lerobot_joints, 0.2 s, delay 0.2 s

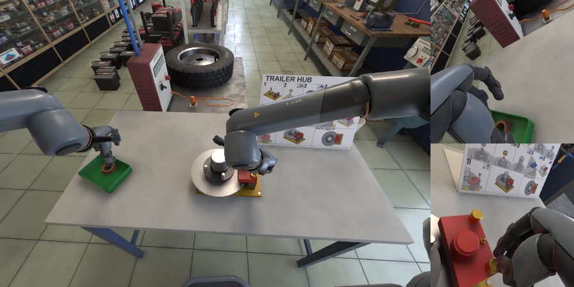R joints 93 55 -101 118 -113 91 -40, 438 -146 979, -2 1 -100, 56 -83 -2, 0, tips 17 48 117, 25 59 122, 6 63 121, -13 40 62. L joints 111 101 -122 124 -119 49 -109, 489 302 1038, 1 0 -100, -97 -26 -1, 29, tips 18 -16 108, 27 -78 109, 6 -44 75, -13 -40 66. Torso joints 729. Head -2 49. Camera 126 -5 1481, 66 -2 -75, -4 -100 0
{"right_j1.pos": 93.3, "right_j2.pos": 55.5, "right_j3.pos": -101.0, "right_j4.pos": 117.7, "right_j5.pos": -113.1, "right_j6.pos": 91.2, "right_j7.pos": -40.5, "right_grip.pos": 0, "right_thumb_x.pos": 17.1, "right_thumb_y.pos": 48.0, "right_thumb_z.pos": 117.2, "right_index_x.pos": 24.7, "right_index_y.pos": 59.2, "right_index_z.pos": 122.5, "right_middle_x.pos": 5.6, "right_middle_y.pos": 63.1, "right_middle_z.pos": 121.5, "right_ring_x.pos": -13.2, "right_ring_y.pos": 40.2, "right_ring_z.pos": 61.8, "left_j1.pos": 110.5, "left_j2.pos": 101.2, "left_j3.pos": -122.2, "left_j4.pos": 123.9, "left_j5.pos": -119.2, "left_j6.pos": 49.4, "left_j7.pos": -108.7, "left_grip.pos": 30, "left_thumb_x.pos": 17.7, "left_thumb_y.pos": -15.5, "left_thumb_z.pos": 107.6, "left_index_x.pos": 26.8, "left_index_y.pos": -77.9, "left_index_z.pos": 109.2, "left_middle_x.pos": 5.6, "left_middle_y.pos": -43.8, "left_middle_z.pos": 75.0, "left_ring_x.pos": -13.1, "left_ring_y.pos": -40.1, "left_ring_z.pos": 66.2, "t1.pos": 728.6, "pan.pos": -2.2, "tilt.pos": 48.8}

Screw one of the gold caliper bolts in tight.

{"right_j1.pos": 92.7, "right_j2.pos": 55.3, "right_j3.pos": -101.6, "right_j4.pos": 117.8, "right_j5.pos": -114.4, "right_j6.pos": 90.4, "right_j7.pos": -40.5, "right_grip.pos": 25, "right_thumb_x.pos": 16.9, "right_thumb_y.pos": 26.1, "right_thumb_z.pos": 124.3, "right_index_x.pos": 25.5, "right_index_y.pos": 66.8, "right_index_z.pos": 124.2, "right_middle_x.pos": 5.6, "right_middle_y.pos": 66.7, "right_middle_z.pos": 124.6, "right_ring_x.pos": -13.2, "right_ring_y.pos": 40.4, "right_ring_z.pos": 66.7, "left_j1.pos": 110.6, "left_j2.pos": 101.3, "left_j3.pos": -122.2, "left_j4.pos": 124.1, "left_j5.pos": -119.4, "left_j6.pos": 49.6, "left_j7.pos": -108.6, "left_grip.pos": 30, "left_thumb_x.pos": 17.5, "left_thumb_y.pos": -14.9, "left_thumb_z.pos": 108.0, "left_index_x.pos": 27.0, "left_index_y.pos": -78.2, "left_index_z.pos": 109.2, "left_middle_x.pos": 5.6, "left_middle_y.pos": -43.8, "left_middle_z.pos": 75.1, "left_ring_x.pos": -13.3, "left_ring_y.pos": -40.1, "left_ring_z.pos": 66.3, "t1.pos": 728.5, "pan.pos": -2.1, "tilt.pos": 48.7}
